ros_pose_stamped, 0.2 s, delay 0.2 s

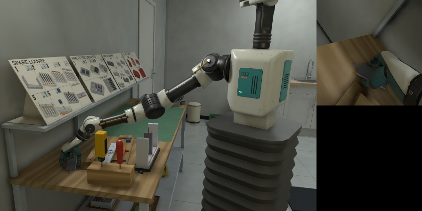R 439 -687 14, 4 6 -100, 82 -57 0, 32, tips 16 13 124, 15 78 125, 6 44 67, -10 41 59, -22 41 54. Base. Camera 980 332 580, -74 -64 -23, -66 75 2
pose: {position: {x: 0.4386, y: -0.6869, z: 0.0143}, orientation: {x: -0.885, y: -0.465, z: -0.030, w: 0.016}}
gripper: {position: 0.0324}
thumb: {thumb_x: 0.0157, thumb_y: 0.0134, thumb_z: 0.1243}
index: {index_x: 0.0150, index_y: 0.0779, index_z: 0.1251}
middle: {middle_x: 0.0064, middle_y: 0.0437, middle_z: 0.0665}
ring: {ring_x: -0.0100, ring_y: 0.0414, ring_z: 0.0594}
little: {little_x: -0.0217, little_y: 0.0410, little_z: 0.0536}
base: {forward: 0.0000, left: 0.0000, turn_left: 0.000}

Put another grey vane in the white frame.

pose: {position: {x: 0.4403, y: -0.6856, z: 0.0258}, orientation: {x: -0.885, y: -0.464, z: -0.031, w: 0.016}}
gripper: {position: 0.0323}
thumb: {thumb_x: 0.0155, thumb_y: 0.0144, thumb_z: 0.1243}
index: {index_x: 0.0150, index_y: 0.0798, index_z: 0.1252}
middle: {middle_x: 0.0063, middle_y: 0.0436, middle_z: 0.0670}
ring: {ring_x: -0.0101, ring_y: 0.0409, ring_z: 0.0601}
little: {little_x: -0.0210, little_y: 0.0402, little_z: 0.0542}
base: {forward: 0.0000, left: 0.0001, turn_left: 0.001}
